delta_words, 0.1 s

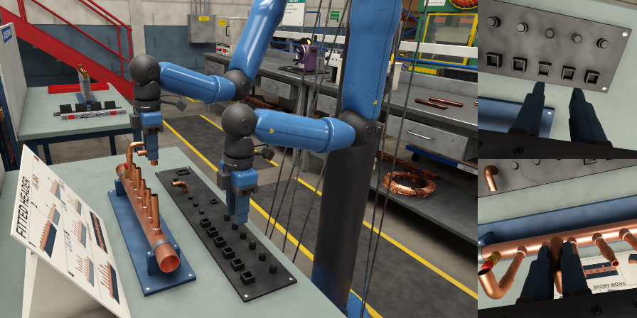R -229 351 871, 0 100 0, 46 0 -89, 15. L 6 426 692, 0 100 0, 47 0 -88, 32. Base. Camera 555, 1 38 92, 100 -2 0

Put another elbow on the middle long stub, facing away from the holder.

R left 21 up 18 near 32 tipaway 0 close 15 L right 0 B500500500
